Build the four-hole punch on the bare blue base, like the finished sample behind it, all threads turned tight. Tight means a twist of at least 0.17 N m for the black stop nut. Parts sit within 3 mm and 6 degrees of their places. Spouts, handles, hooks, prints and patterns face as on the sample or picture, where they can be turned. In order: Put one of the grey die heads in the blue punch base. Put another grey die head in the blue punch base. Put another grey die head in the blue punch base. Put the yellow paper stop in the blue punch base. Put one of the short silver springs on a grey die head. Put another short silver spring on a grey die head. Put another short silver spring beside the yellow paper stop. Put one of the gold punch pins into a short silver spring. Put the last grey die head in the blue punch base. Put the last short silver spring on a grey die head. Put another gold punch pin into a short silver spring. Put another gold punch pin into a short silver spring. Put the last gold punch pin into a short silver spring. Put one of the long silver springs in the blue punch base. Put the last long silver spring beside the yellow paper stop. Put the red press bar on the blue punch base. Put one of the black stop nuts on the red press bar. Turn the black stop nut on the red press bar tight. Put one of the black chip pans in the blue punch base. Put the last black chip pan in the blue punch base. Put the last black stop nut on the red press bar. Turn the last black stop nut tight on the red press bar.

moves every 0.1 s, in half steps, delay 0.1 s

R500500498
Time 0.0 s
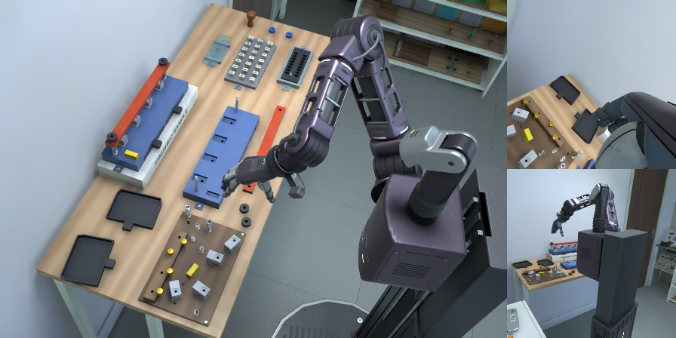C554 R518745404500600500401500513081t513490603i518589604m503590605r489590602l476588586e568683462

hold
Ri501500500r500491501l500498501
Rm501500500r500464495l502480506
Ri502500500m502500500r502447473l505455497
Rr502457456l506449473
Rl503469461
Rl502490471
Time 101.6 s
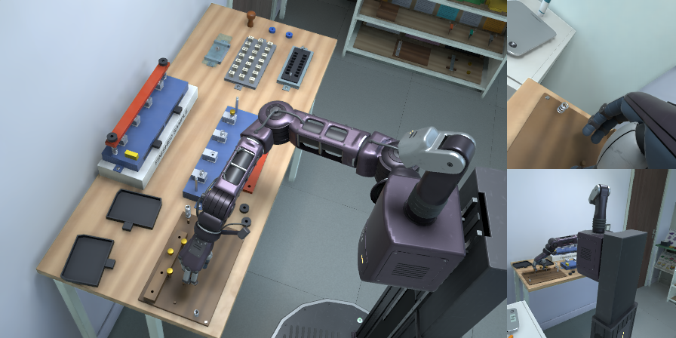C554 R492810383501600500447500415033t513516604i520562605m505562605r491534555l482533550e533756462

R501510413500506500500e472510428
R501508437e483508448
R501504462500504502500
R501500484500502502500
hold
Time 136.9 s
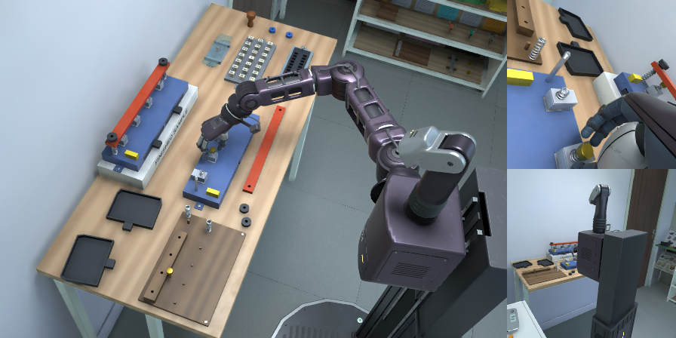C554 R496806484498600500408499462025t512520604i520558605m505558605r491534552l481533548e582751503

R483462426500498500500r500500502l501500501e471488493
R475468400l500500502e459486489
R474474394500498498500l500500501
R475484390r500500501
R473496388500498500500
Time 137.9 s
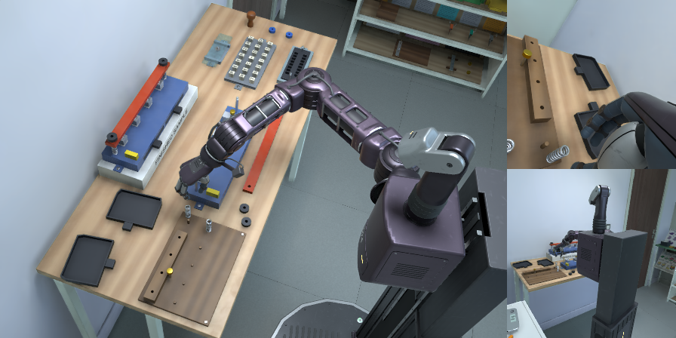C554 R484800435499600501409500459025t512520604i520558605m505558605r491534556l482533550e553752488

R473514390498498500500e434508435
R475514388
R477514390500498500500
R478512396500498500500
R478512405500498500500
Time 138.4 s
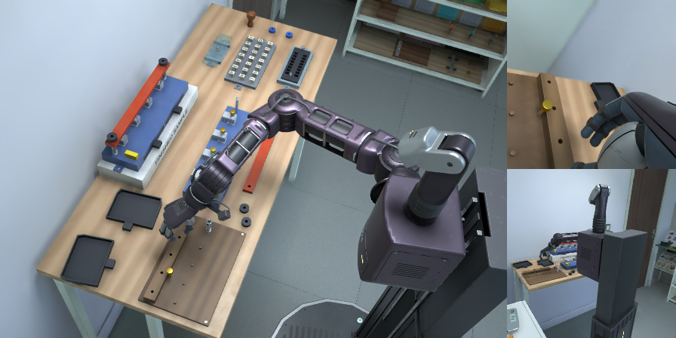C554 R477804407500600500409500458025t512520604i520558605m505558605r491534556l482533550e537755469

R485508426
R491506450
R496502475
hold
hold
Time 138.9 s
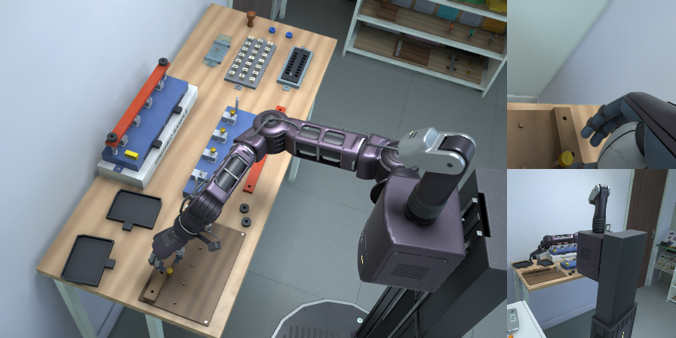C554 R474806393500600500410500457025t512520604i520558605m505558605r491534556l482533550e532757459

R500512498500498502500e500500500
R500526498
R502536500
R502540500
R502534498
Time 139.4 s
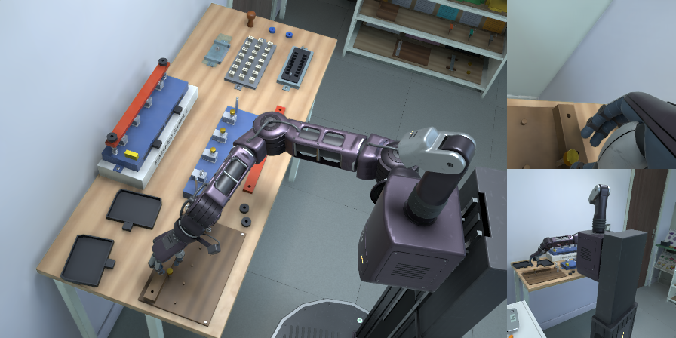C554 R474811393500600500410500456025t512520604i520558605m505558605r491534556l482533550e533760459

R503524496
R502512498
hold
hold
hold
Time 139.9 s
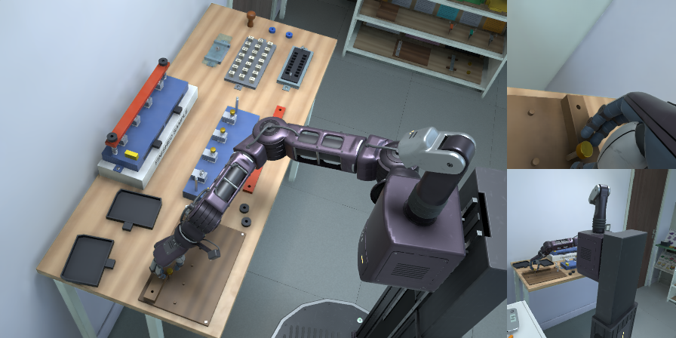C554 R474816393500600500410499456025t512520604i520558605m505558605r491534556l482533550e533762459

Rt500505500i500495500m500495500
hold
Rt500505500i500495500m500495500
Rt500505500i500495500m500495500
Rt500504500i500495500m500495500
Rt500505500i500495500m500495500
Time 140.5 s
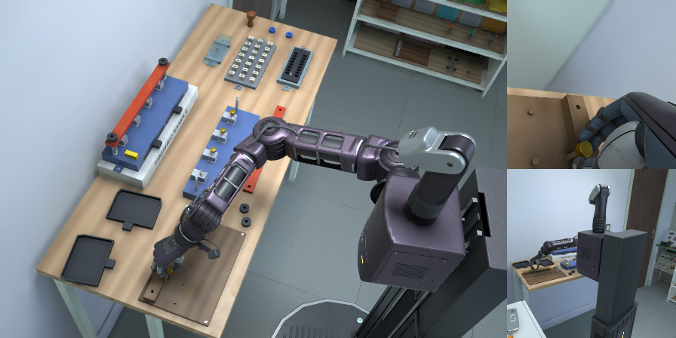C554 R474816393500600500410499456012t512527605i520552606m505551606r491534556l482533550e533762459

Rt500499500i500500499m500495500
Rt500502499i499498499m500499499
Rt501509497i499495498m500498498r500500499
Rt502514496i499493499m500496498r500500497l501500498
R501488496
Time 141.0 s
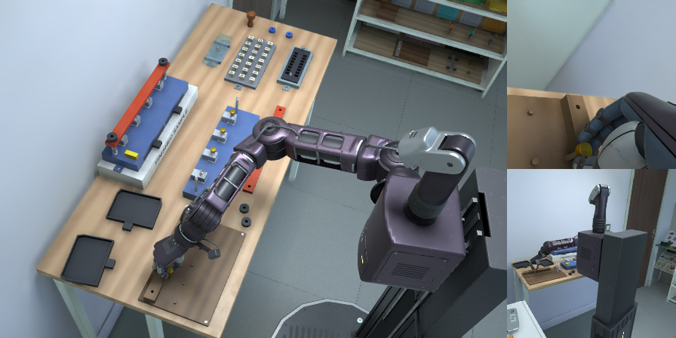C554 R474816393500600500410499456009t512527604i520550605m505548605r491534555l482533550e533762459

R501470496i499493498m500495498l501500498
R505454507r500500498l501500498
R509446528i498492497r500500498
R513448553
R518458580500502500500r500500498l500500498e534472569
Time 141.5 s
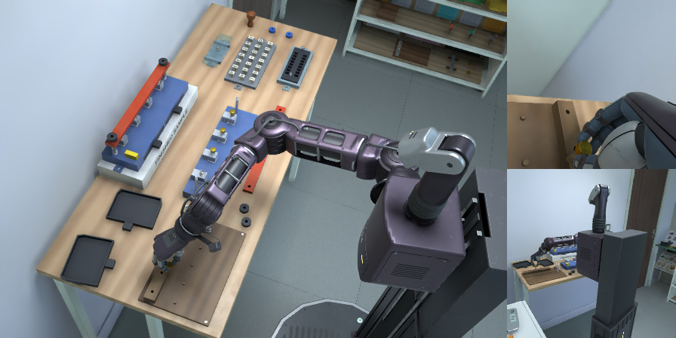C554 R474807397499600500410499456008t512529604i521550606m505548605r492533552l483533547e535756465

R522466593t501512496r500500498e545472577
R521466597500502500500t501513495i498492497r500500498l500500498e550474574
R522466595500502500500t502514495m500495497r500501498l500501498e553478568
R522466595500502502500t502514495i498491497m500494497e557480565
R521464597
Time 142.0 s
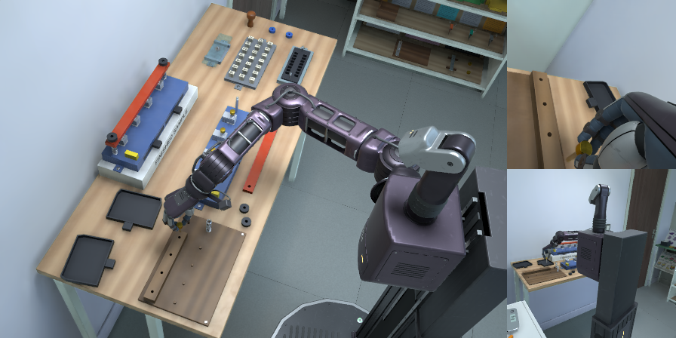C554 R479798422499600499409498458008t512529604i520550606m505548605r492534549l482534544e548750483

R521462597500502500500r500501499l500501499
R522464595500502500500t502510497i499492497m499496498
R522466595500502500500
R522472595500502500500r499501499
R521482597i498493498m500497499
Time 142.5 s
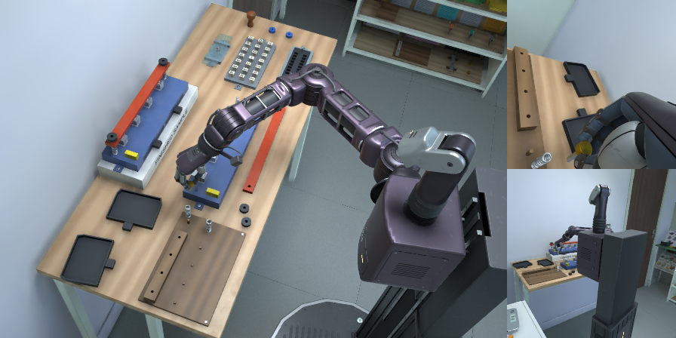C554 R484789447498600499409497460008t512529604i521550606m505547605r492535547l482535543e564747496

R519510587502502502500
R515544566
R509558542500502500500e525512510
R504550523t501512496i498491497m500496498r500501500
R502530511
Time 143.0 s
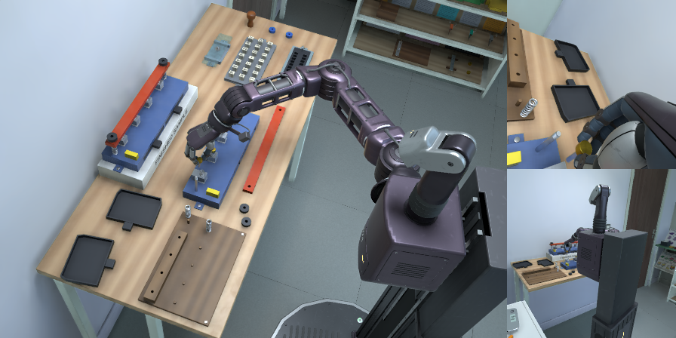C554 R488796466497600498408496461008t512529604i520550606m505548605r491536547l482535543e572749500

hold
Rt502512496
hold
hold
R502500498498500498500
R506504499492500497500
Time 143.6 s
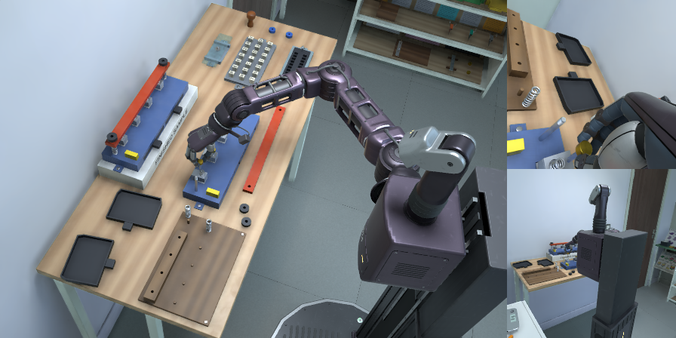C554 R488799467497600499408497461007t512529604i520550606m505547605r491536547l482535543e573750500

R508506499489500496500
R506508499
R503508496496500499500
R501510496
R500510498
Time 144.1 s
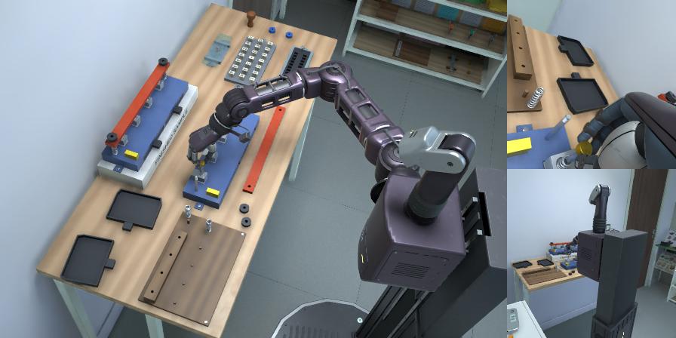C554 R489801466499600492408496461007t512529604i520550606m505547605r491536547l482535543e573751500

R502510498
R502510498
R502510498
R501510496
R501510496
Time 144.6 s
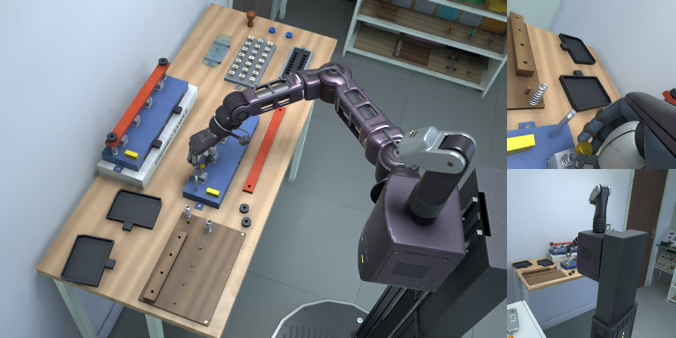C554 R489804467499600492408496461007t512529604i520550606m505547605r491536547l482535543e573752500

R500510498
R502510498
R502510498
R500510498
R500510498
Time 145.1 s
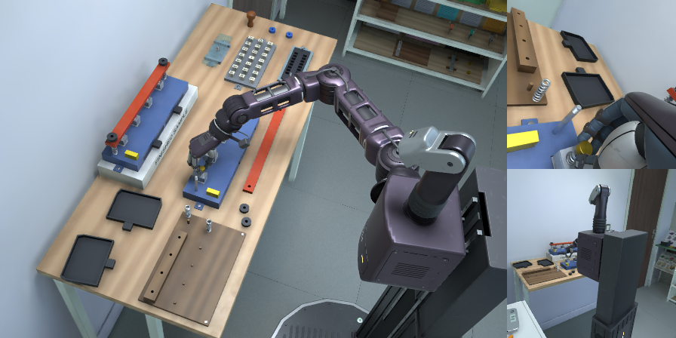C554 R489807467499600492408496461007t512529604i520550606m505547605r491536547l482535543e573753500

R501510496
R503508496
hold
Rt503513496i498490496
Rt503514496i498489496
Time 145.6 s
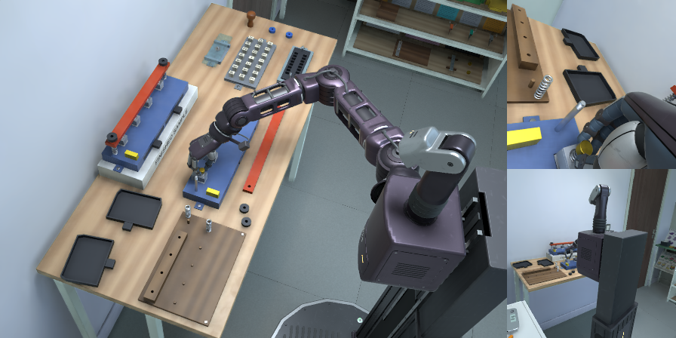C554 R489809466499600492408496461007t512529604i520550606m505547605r491536547l482535543e573754500

hold
Rt502511497i498492497m500497499
Rt501504499i499497499m500499500
Rt500499500i500501500m500501500
Rt500497500i500503500m500503500
Rt500495500i500505500m500505500
R500500498t500492499i500508499m500510500r500498502l500500502
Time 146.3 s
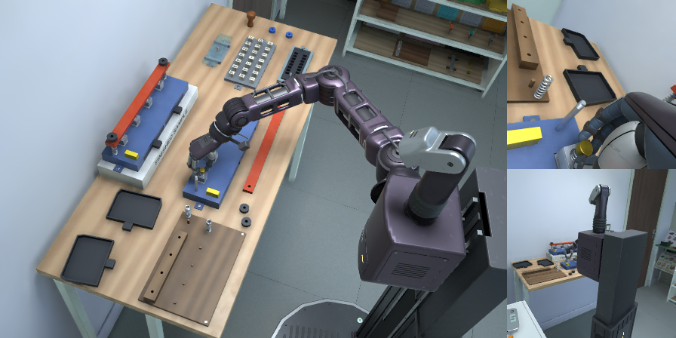C554 R489809466499600492408496461014t512526605i521553606m505550605r491536547l482535543e573754500

Rt500495500i499506500r500499502l500499502
Ri499503500r500498505l501498505
R500496498r500500504l500499503
R500482498t501500500i500499500r500500503
R499464494r500500502l500500501
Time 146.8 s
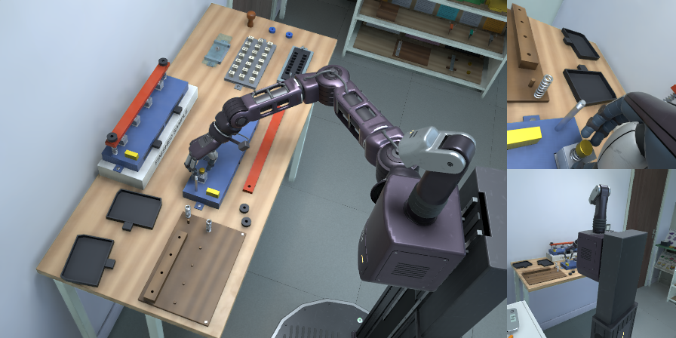C554 R489808467499600492408496461025t512521605i520559606m505559605r491535552l481533547e573753500

R495448473502502500500l501500501
R489446447504504499500r500500502l501500501
R482468422506504499500l500500501
R476494406508504499500l500500501e444494472
R476518408508504499500l500500501e437500464
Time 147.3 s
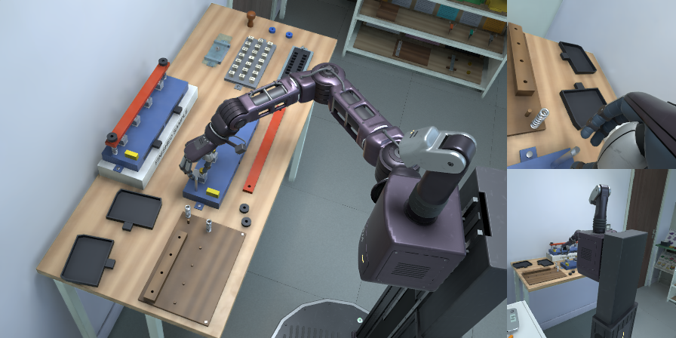C554 R486799452500600496407498464025t513521604i520558606m505559605r491534555l482533549e565750496

R478528419506504499500r500499501
R484526440504504501500l501500501
R491518460502502500500
R498510477
R502502490502500500500
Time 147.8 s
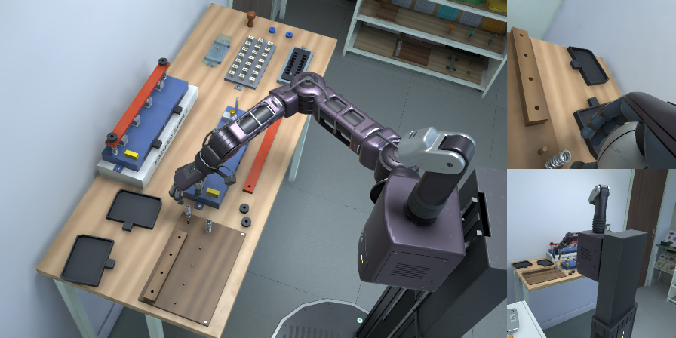C554 R482805439500600500406500466025t513521604i520558606m505559605r491534556l482533550e555753490

R502498498
hold
hold
R500510498
R500524500
R500536500
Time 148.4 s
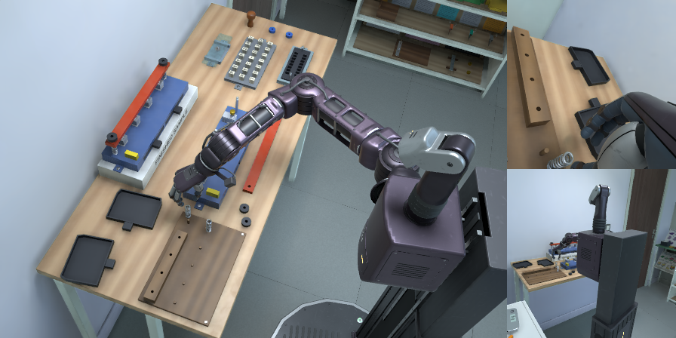C554 R482806439500600500406500466025t513521604i520558606m505559605r491534556l482533550e555754489

R500540498
R500534498
R500524498500500500500
hold
R503502496
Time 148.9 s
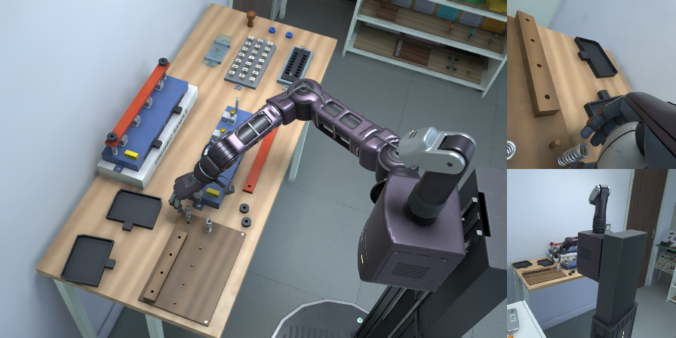C554 R481814439500600500406500466025t513521604i520558606m505559605r491534556l482533550e555757488

hold
hold
hold
Rt500505500i500494500m501496501
hold
Ri500494500m500495500
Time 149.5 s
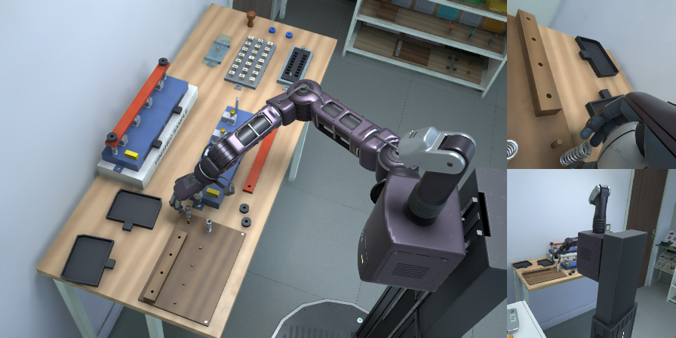C554 R481814439500600500406500466018t513524604i520554606m506556606r491534556l482533550e555757488

Rt500504500i500494500m500494500
Rt500504500i500494500m500494500
Rt500504500i500494500m500495500
Rt500499500i500497500m500494500
Rt500499500i499499499m500494500
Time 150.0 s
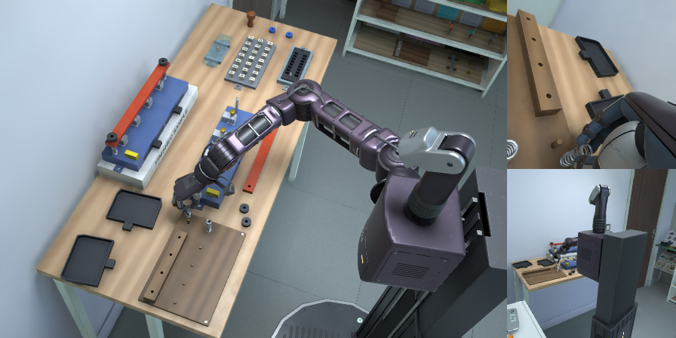C554 R481814439500600500406500466009t513527605i521548606m505548606r491534556l482533550e555757488

Rt500506499i499496499m500498499
Rt501513497i499494498m500499498r500500498l500500499
Rt501514496m499498497l500500498
Ri499493497m499495497r500500497
R500488498i498493498l501500498
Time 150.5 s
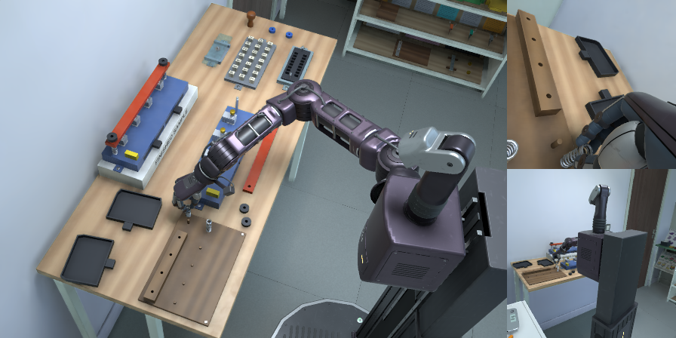C554 R481814439500600500406500466006t512529604i521547606m505548605r492533554l482533548e555757488

R500470498m500494498r500500498l501500498
R505444505t502511497i498492498r500500498
R509420520i498492497r500500498l500500498
R516408537r500500498
R521406555t502513496r500500498l500500498e541454532
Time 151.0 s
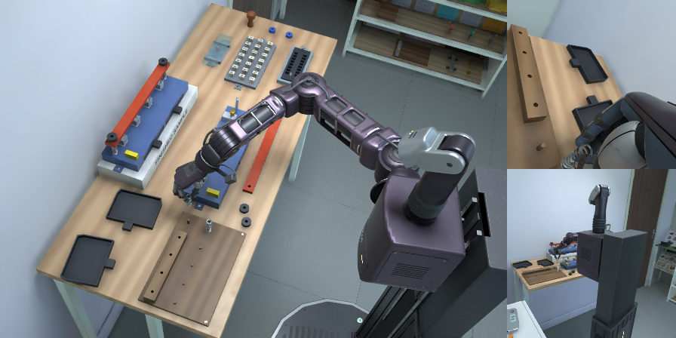C554 R483799443500600500406500466006t512528605i521546606m505547605r492533551l482533545e558751492

R525424574498498502500r500500498e554464536
R530452591t502515495i498492497m500494497r500501498l500501499e566480538
R535478602500498502500l500501499e571490537
R536494606
R538500606500498500500t503515495r500501499l500501499
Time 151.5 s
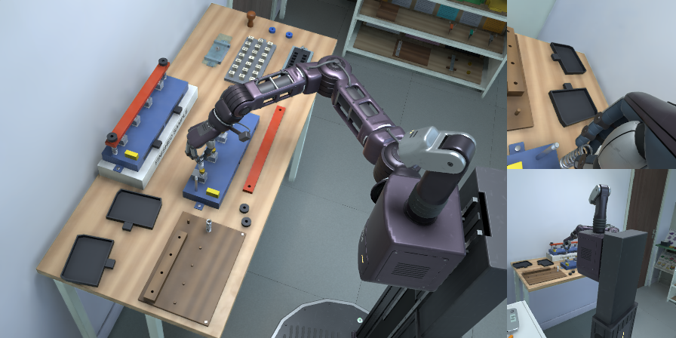C554 R490788467498600499406498465006t512528605i521546606m506547606r492534548l482534544e574745501

R538502606500498500500
R536502606500498502500m499493497r500501499
R536502608
R537502608500498502500
R537502608
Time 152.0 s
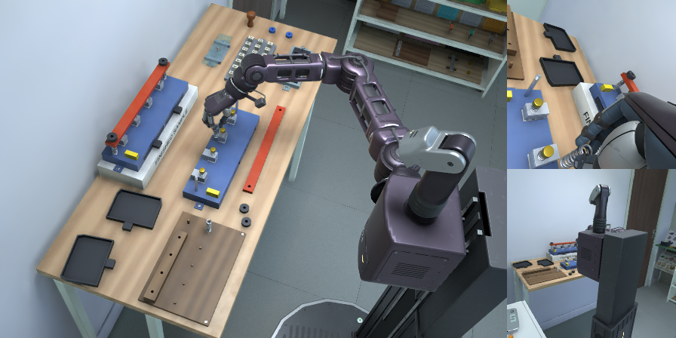C554 R500789495497600498407497463006t512528605i521546606m505547606r492535547l482535543e588747505

R536502608502498502500
R536502608
R534502604
R533502597500498500500
R528502580
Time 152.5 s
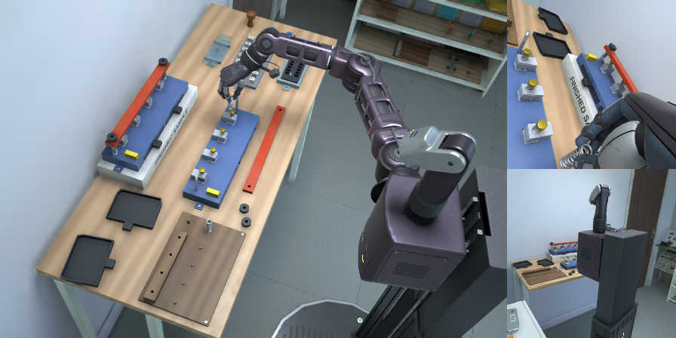C554 R509790523496600498408495462006t512528605i521546606m505547606r492535547l482535543e590747505

R520500558502498502500
R512500533
R506498511
R502498500
hold
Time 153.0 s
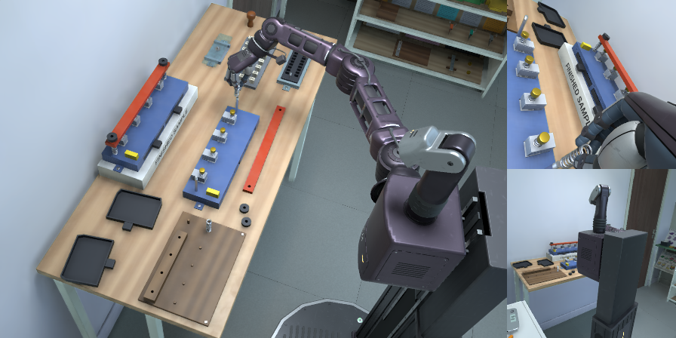C554 R511790532495600498408495461006t512528605i521546606m505547606r492535547l482535543e587748505

hold
R501500496498500498500
R503504496494500497500
R503508496494500497500
R503510496496500497500
R501508496e496494499
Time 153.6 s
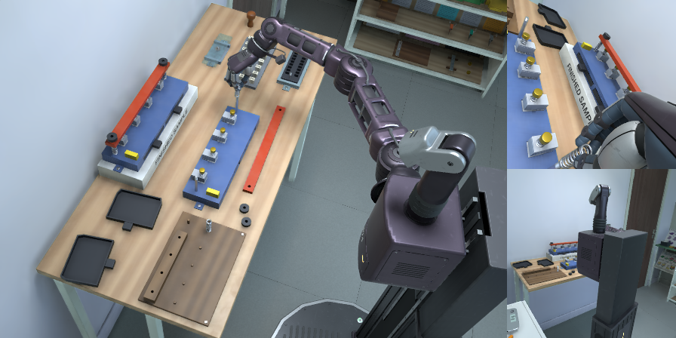C554 R512791532497600495408495461006t512528605i521546606m505547606r492535547l482535543e585749504

R501508496e496496499
R502508498t503515495i497491497r499501500
R502510498
R500508498
R501508496
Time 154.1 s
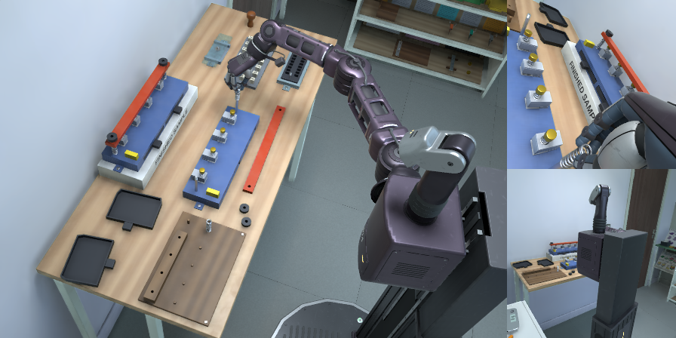C554 R512794532497600495408495461006t513528605i520546606m505547606r491536547l482535543e585748504

R501508496
hold
hold
hold
R501514496
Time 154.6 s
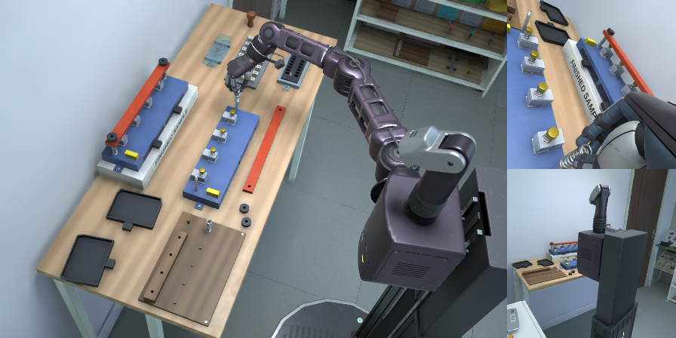C554 R512795532497600495408495461006t513528605i520546606m505547606r491536547l482535543e585749504

R503532496
R502548498
R500552498
R501544496
R503530496
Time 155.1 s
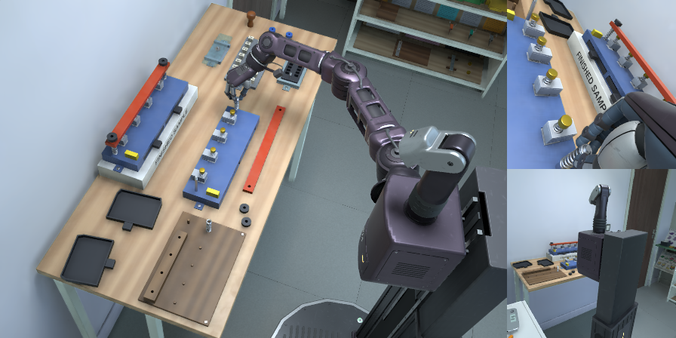C554 R512807532497600495408495461006t513528605i520546606m505547606r491536547l482535543e583753503

R502514498
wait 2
Rt501511496i498492497m500496498
Rt500504499i499497499m500499499
Rt500499500i500501500m500501500
Rt500497500i500503500m500503500
Rt500495500i500505500m500505500
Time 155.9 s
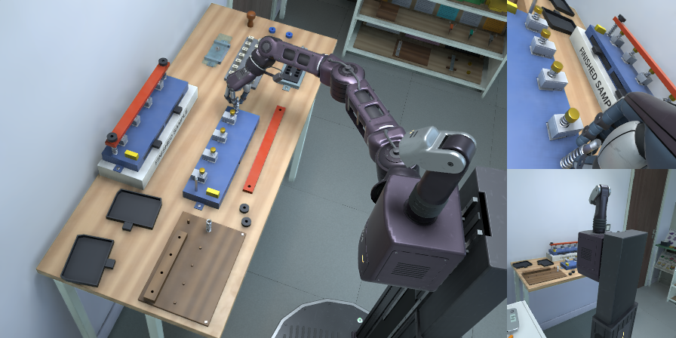C554 R512808532497600495408495461010t513526605i520548607m505549606r491536547l482535543e583754503

Rt500490499i500515499m500511499r500500501l500499503
Rt500495500i499511499m500508500r500498505
Rt500499500i500505499r500499504l501498505
R501496496l500500503
R501478496i500498500r501499503l500500502
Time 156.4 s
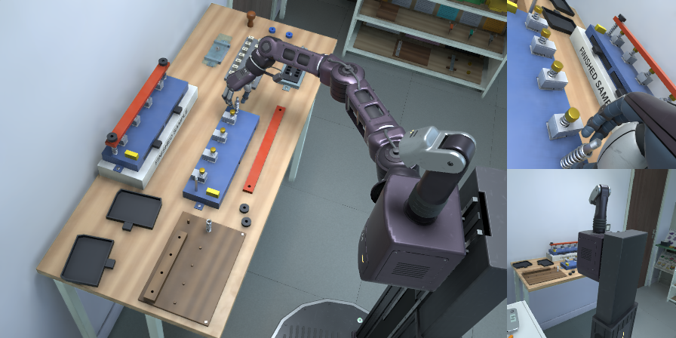C554 R512808532497600495408495461025t513521605i520559605m505558605r491535552l482533547e583754503

R499460492l501499502
R497450471r500499503l501499502
R493454446
R490472417502502498500
R486492396
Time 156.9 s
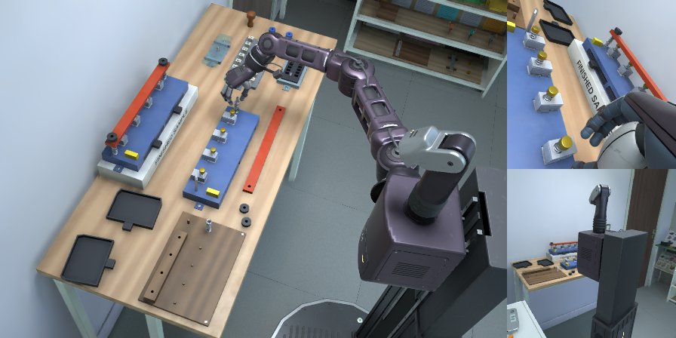C554 R510799522498600496408496462024t513521605i520558606m505558605r492533555l482533550e590749505

R482504385
R482508383500502500500
R482508383
R482506383500502500500e490498500
R482506383500502498500e478496498
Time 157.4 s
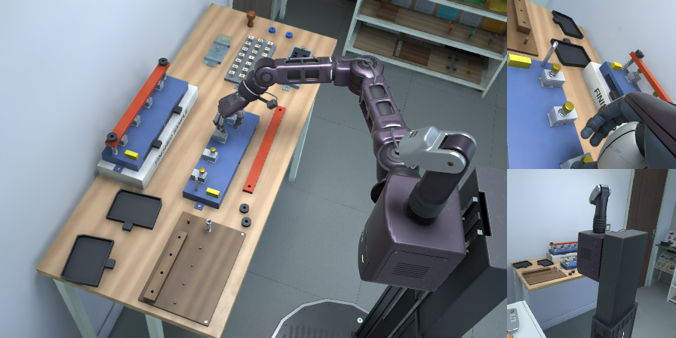C554 R506801493498600497407497463024t513521605i520558606m505558605r491533555l482533550e593749506

R482506383
R482506385
R482506383500502500500
R482506385502502498500
R482506383502502498500
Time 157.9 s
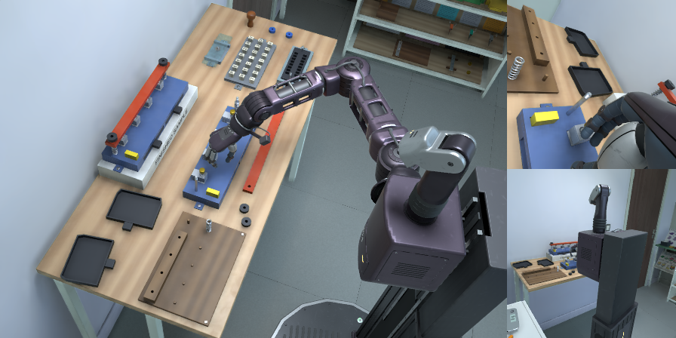C554 R501802463499600498407499465024t513521605i520558606m505558605r491533555l482533550e582750503

R482506385
R484506387500502500500e424508468
R485506394e427510465
R487506402502502500500e430510461
R489504423e445512466
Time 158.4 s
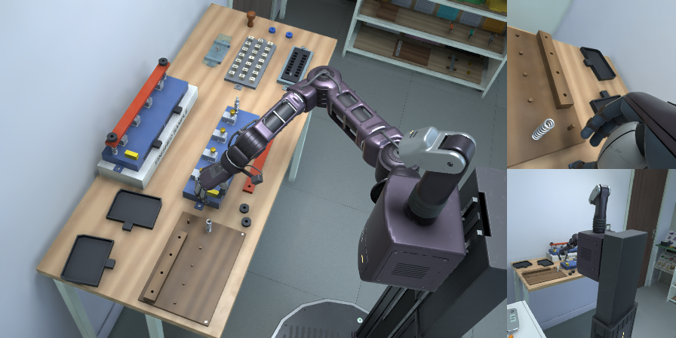C554 R497804436500600500406500466024t513521605i520558606m505558605r491533555l482533550e563753495

R493502446
R497500471
R500500488
hold
R502500498500500498500
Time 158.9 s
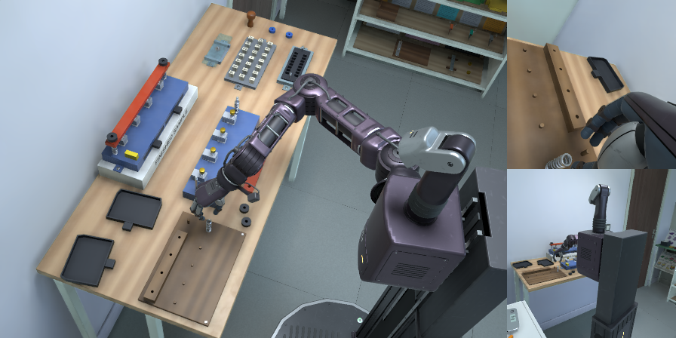C554 R496804428500600500406500466024t513521605i520558606m505558605r491533555l482533550e558755491

hold
hold
hold
R500510498
R502524498500500502500
R502536498
